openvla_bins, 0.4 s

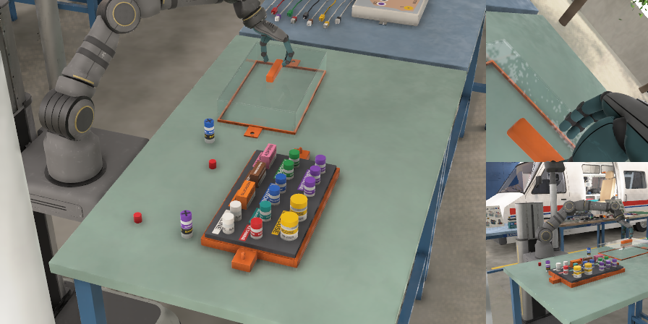R 86 -270 2127, 1 82 58, 95 17 -25, 38, tips 13 14 105, 17 64 105, 4 65 105. Camera 1120, -1 -82 -58

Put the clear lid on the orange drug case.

128 134 132 128 128 128 101 128 133 128 128 124 128 128 124 128
